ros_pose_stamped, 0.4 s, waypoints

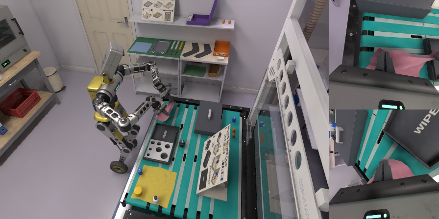R 549 -80 100, 59 13 -80, -57 -64 -52, 2. L 556 94 100, 65 -14 -75, -22 -98 0, 2. Base. Camera 826 -1231 1370, -18 68 -71, 98 21 -4
right_pose: {position: {x: 0.5491, y: -0.0801, z: 0.1000}, orientation: {x: -0.869, y: 0.382, z: -0.255, w: 0.187}}
right_gripper: {position: 0.0019}
left_pose: {position: {x: 0.5558, y: 0.0938, z: 0.0996}, orientation: {x: 0.929, y: -0.104, z: 0.353, w: 0.038}}
left_gripper: {position: 0.0024}
base: {forward: 0.0000, left: 0.0000, turn_left: 0.000}

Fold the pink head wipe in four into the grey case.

right_pose: {position: {x: 0.6085, y: -0.0829, z: 0.0695}, orientation: {x: -0.868, y: 0.381, z: -0.257, w: 0.188}}
right_gripper: {position: 0.0000}
left_pose: {position: {x: 0.6153, y: 0.0910, z: 0.0679}, orientation: {x: 0.928, y: -0.103, z: 0.356, w: 0.038}}
left_gripper: {position: 0.0002}
base: {forward: 0.0001, left: 0.0000, turn_left: 0.000}
